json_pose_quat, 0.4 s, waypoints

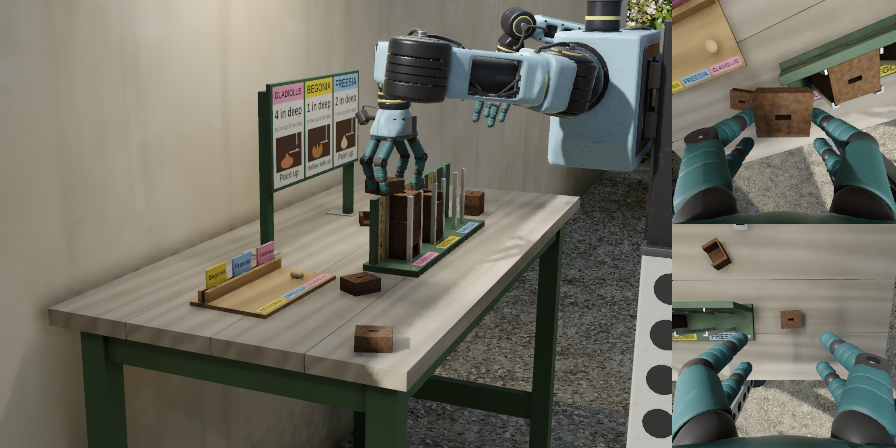R 351 -368 239, 26 0 -97, 0 -100 0, 74, tips 19 -45 131, 19 45 131, -19 45 131, -19 -45 131. L 374 185 181, -1 2 -100, -37 -93 -1, 51, tips 19 33 131, 19 -35 131, -19 -43 131, -19 43 132. Base. Camera -214 1718 498, 41 -88 -24, -91 -42 0
{"right": {"position": [0.351, -0.368, 0.239], "rotation": [0.002, 0.991, 0.000, 0.132], "gripper": 0.074, "thumb": [0.019, -0.045, 0.131], "index": [0.019, 0.045, 0.131], "middle": [-0.019, 0.045, 0.131], "ring": [-0.019, -0.045, 0.131]}, "left": {"position": [0.374, 0.185, 0.181], "rotation": [0.006, -0.982, 0.190, 0.008], "gripper": 0.051, "thumb": [0.019, 0.033, 0.131], "index": [0.019, -0.035, 0.131], "middle": [-0.019, -0.043, 0.131], "ring": [-0.019, 0.043, 0.132]}, "base": [0.000, 0.000, 0.000]}

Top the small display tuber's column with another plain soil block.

{"right": {"position": [0.351, -0.369, 0.239], "rotation": [0.001, 0.991, 0.001, 0.132], "thumb": [0.019, -0.046, 0.131], "middle": [-0.019, 0.046, 0.131]}, "left": {"position": [0.370, 0.024, 0.190], "rotation": [0.000, -0.998, 0.062, 0.027], "gripper": 0.037, "thumb": [0.019, 0.026, 0.130], "index": [0.019, -0.024, 0.129]}}
